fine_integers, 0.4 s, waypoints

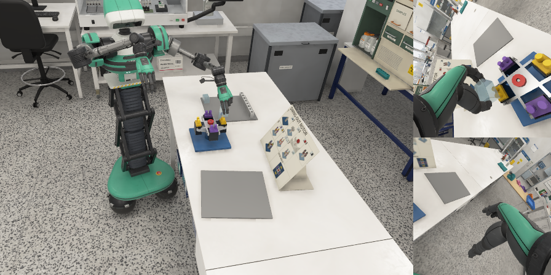R 557 -44 454, 0 0 -100, 100 0 0, 96, tips 15 -12 123, 21 106 124, 4 106 125, -13 107 122, -28 104 102. L 579 386 217, 5 20 -98, -97 26 1, 49, tips 15 -13 124, 24 -77 125, 6 -77 125, -10 -42 56, -22 -42 51. Base. Camera 1930 -483 1245, -69 39 -61, 46 89 5
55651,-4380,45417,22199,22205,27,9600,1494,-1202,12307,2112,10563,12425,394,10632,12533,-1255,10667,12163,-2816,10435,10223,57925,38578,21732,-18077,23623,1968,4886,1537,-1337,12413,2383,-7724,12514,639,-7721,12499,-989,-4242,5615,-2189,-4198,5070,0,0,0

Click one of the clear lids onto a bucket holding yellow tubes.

55624,-4354,45431,22197,22204,27,9600,1492,-1200,12307,2113,10562,12425,393,10631,12533,-1256,10666,12164,-2816,10434,10224,57955,38412,20184,-17843,23530,2124,3339,1737,-4286,11816,2272,-6272,12313,530,-6269,12147,-996,-4298,5619,-2189,-4198,5170,-11,18,1
